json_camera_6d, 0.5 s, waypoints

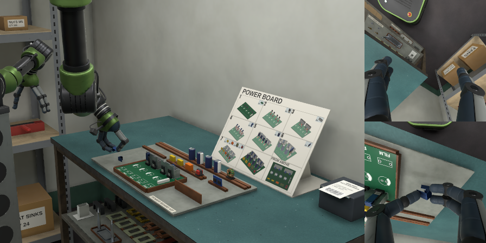R -245 108 1767, 17 90 40, -84 -8 54, 16, tips 0 -17 129, 12 16 131, -12 15 130. L -603 -57 1914, 0 96 28, -94 -10 34, 126, tips 0 75 145, 12 -74 147, -12 -74 147. Base. Camera 654, 0 -96 -28
{"right": {"position": [-0.245, 0.108, 1.767], "rotation": [-0.519, 0.424, -0.742, -0.838, -0.079, 0.540], "gripper": 0.016, "thumb": [0.000, -0.017, 0.129], "index": [0.012, 0.016, 0.131], "middle": [-0.012, 0.015, 0.130]}, "left": {"position": [-0.603, -0.057, 1.914], "rotation": [-0.352, 0.263, -0.898, -0.936, -0.098, 0.338], "gripper": 0.126, "thumb": [0.000, 0.075, 0.145], "index": [0.012, -0.074, 0.147], "middle": [-0.012, -0.074, 0.147]}, "base": [0.000, 0.000, 0.000]}

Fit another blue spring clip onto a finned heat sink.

{"right": {"position": [-0.192, 0.100, 1.734], "rotation": [-0.878, 0.469, -0.093, -0.303, -0.395, 0.867], "gripper": 0.001, "thumb": [0.000, -0.014, 0.128], "index": [0.012, 0.013, 0.130], "middle": [-0.012, 0.014, 0.130]}, "left": {"position": [-0.603, -0.057, 1.914], "rotation": [-0.352, 0.263, -0.898, -0.936, -0.099, 0.338], "gripper": 0.126, "thumb": [0.000, 0.075, 0.145], "index": [0.012, -0.074, 0.147], "middle": [-0.012, -0.074, 0.147]}, "base": [0.000, 0.000, 0.000]}
